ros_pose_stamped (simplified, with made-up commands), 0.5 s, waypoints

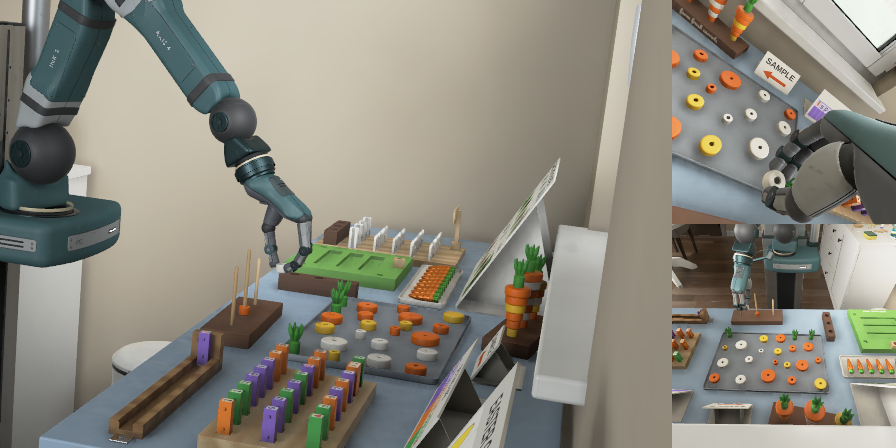R 554 -128 127, -3 1 -100, 96 -28 -3, 16, tips 15 32 124, 24 63 125, 6 63 124. Base. Camera 1016 -1806 515, -22 96 -18, 97 24 10
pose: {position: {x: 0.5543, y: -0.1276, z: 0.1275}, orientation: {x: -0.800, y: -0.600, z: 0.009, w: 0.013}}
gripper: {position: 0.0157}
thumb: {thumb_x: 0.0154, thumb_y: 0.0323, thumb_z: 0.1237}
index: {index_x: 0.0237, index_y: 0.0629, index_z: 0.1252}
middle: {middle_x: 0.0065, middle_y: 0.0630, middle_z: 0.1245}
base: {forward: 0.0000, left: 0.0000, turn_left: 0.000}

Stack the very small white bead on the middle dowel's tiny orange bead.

pose: {position: {x: 0.4898, y: -0.1033, z: 0.1618}, orientation: {x: -0.794, y: -0.606, z: 0.028, w: 0.037}}
gripper: {position: 0.0014}
thumb: {thumb_x: 0.0164, thumb_y: 0.0418, thumb_z: 0.1212}
index: {index_x: 0.0228, index_y: 0.0586, index_z: 0.1241}
middle: {middle_x: 0.0063, middle_y: 0.0584, middle_z: 0.1226}
base: {forward: 0.0004, left: 0.0000, turn_left: 0.000}
